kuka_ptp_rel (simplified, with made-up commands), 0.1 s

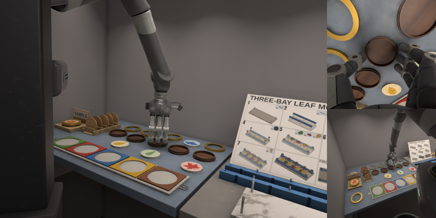R joints 49 56 -9 95 6 35 121, 384 -468 39, 0 0 -100, -96 28 0, 71, tips 0 -48 176, 30 46 178, 0 46 178, -30 46 178. Torso joints 920. Base. Camera -583 -176 358, 94 -30 -19, -29 -95 7

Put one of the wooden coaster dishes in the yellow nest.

PTP_REL {A1 0.00, A2 0.31, A3 0.01, A4 -0.22, A5 0.08, A6 -0.09, A7 0.01}
GRIP(65.6)
